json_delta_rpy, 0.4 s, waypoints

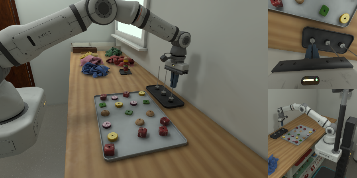R 777 48 104, 0 0 -100, -27 96 0, 3. Base. Camera 334 -575 412, 31 85 -42, 94 -33 4

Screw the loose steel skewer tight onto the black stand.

{"arm": {"position": {"x": -2.0, "y": 1.3, "z": -0.8}, "rotation": {"roll": 0.0, "pitch": -0.2, "yaw": -49.3}, "grip": 0.00}}
